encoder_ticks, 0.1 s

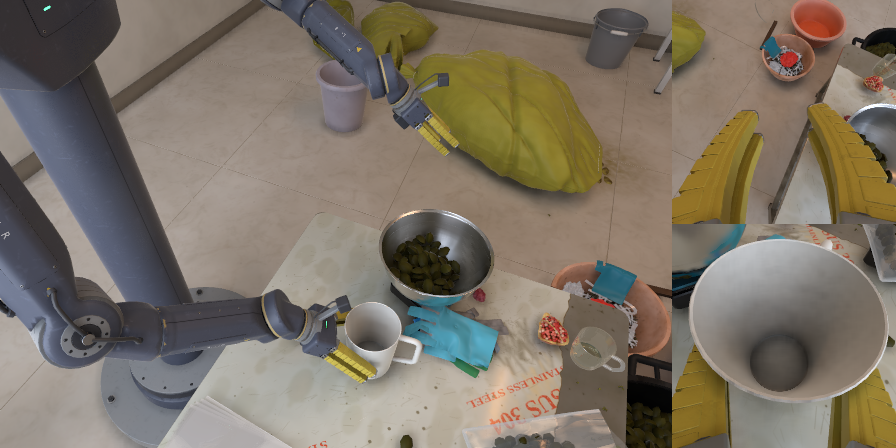R joints 12 16 -54 61 -44 -28 -82, 556 -137 74, 79 15 -59, 19 -98 0, 110. L joints 38 41 -67 83 23 -50 -86, 707 320 287, 72 1 -69, 20 -96 19, 51. Camera 547 -622 979, -8 67 -73, 99 12 0
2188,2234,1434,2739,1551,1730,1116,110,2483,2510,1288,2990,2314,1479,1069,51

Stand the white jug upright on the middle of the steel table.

2189,2233,1434,2737,1551,1731,1117,70,2483,2510,1288,2990,2314,1479,1069,50
